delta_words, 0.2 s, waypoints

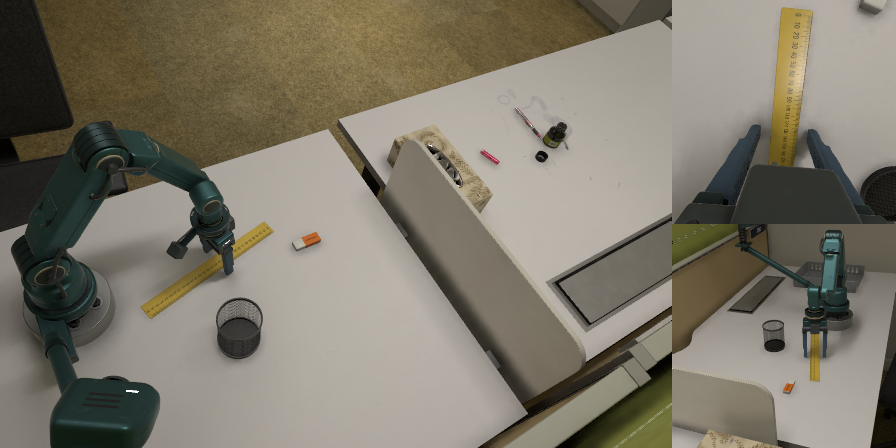R -84 980 545, 6 100 6, 71 0 -70, 56. Camera 996, 14 82 55, 99 -16 0

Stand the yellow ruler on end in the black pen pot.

R down 6 tipaway 0
